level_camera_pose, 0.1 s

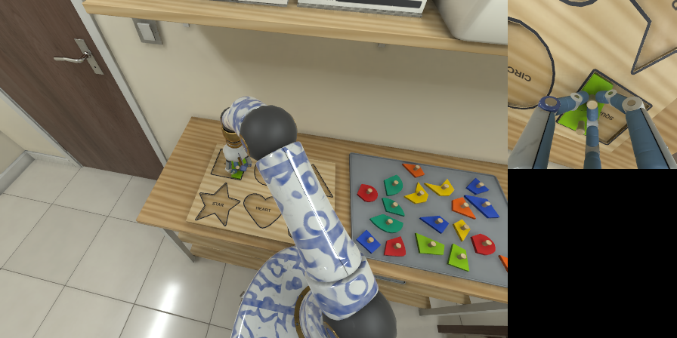R -63 732 515, 0 100 -1, -98 0 18, 13, tips 0 -15 146, 13 7 146, -12 7 146. Base. Camera 1526, 0 82 57, 100 0 0
R484683379500600499402500518013t500500500i500500500m500500500 B500500500

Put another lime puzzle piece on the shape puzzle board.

R484683379500600499402500518018t500498500i503501500m499501500
